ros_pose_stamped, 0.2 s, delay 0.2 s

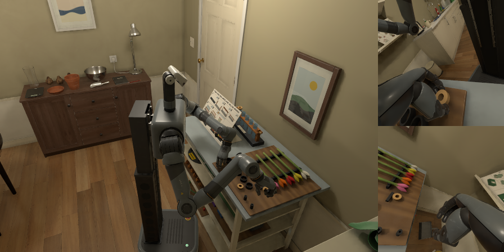R 535 -308 212, -2 0 -100, 100 1 -2, 25, tips 17 26 123, 25 67 125, 6 68 125, -13 40 67. L 364 95 30, 0 0 -100, 36 93 0, 30, tips 17 -24 123, 26 -70 124, 6 -70 124, -13 -40 59. Base. Camera 182 -1159 1186, -2 83 -56, 100 3 0
right_pose: {position: {x: 0.5345, y: -0.3084, z: 0.2117}, orientation: {x: -0.705, y: -0.709, z: 0.006, w: 0.006}}
right_gripper: {position: 0.0252}
right_thumb: {thumb_x: 0.0168, thumb_y: 0.0257, thumb_z: 0.1231}
right_index: {index_x: 0.0253, index_y: 0.0671, index_z: 0.1249}
right_middle: {middle_x: 0.0056, middle_y: 0.0676, middle_z: 0.1247}
right_ring: {ring_x: -0.0131, ring_y: 0.0405, ring_z: 0.0669}
left_pose: {position: {x: 0.3643, y: 0.0954, z: 0.0302}, orientation: {x: -0.182, y: -0.983, z: 0.000, w: 0.000}}
left_gripper: {position: 0.0296}
left_thumb: {thumb_x: 0.0166, thumb_y: -0.0239, thumb_z: 0.1233}
left_index: {index_x: 0.0256, index_y: -0.0702, index_z: 0.1244}
left_middle: {middle_x: 0.0056, middle_y: -0.0698, middle_z: 0.1242}
left_ring: {ring_x: -0.0133, ring_y: -0.0403, ring_z: 0.0594}
base: {forward: 0.0000, left: 0.0000, turn_left: 0.000}

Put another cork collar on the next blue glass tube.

right_thumb: {thumb_x: 0.0169, thumb_y: 0.0259, thumb_z: 0.1232}
right_index: {index_x: 0.0255, index_y: 0.0671, index_z: 0.1249}
right_middle: {middle_x: 0.0056, middle_y: 0.0684, middle_z: 0.1247}
right_ring: {ring_x: -0.0133, ring_y: 0.0404, ring_z: 0.0662}
left_pose: {position: {x: 0.3645, y: 0.0952, z: 0.0980}, orientation: {x: -0.182, y: -0.983, z: 0.000, w: 0.000}}
left_gripper: {position: 0.0148}
left_thumb: {thumb_x: 0.0179, thumb_y: -0.0384, thumb_z: 0.1201}
left_index: {index_x: 0.0248, index_y: -0.0630, index_z: 0.1230}
left_middle: {middle_x: 0.0056, middle_y: -0.0623, middle_z: 0.1219}
left_ring: {ring_x: -0.0134, ring_y: -0.0421, ring_z: 0.0562}
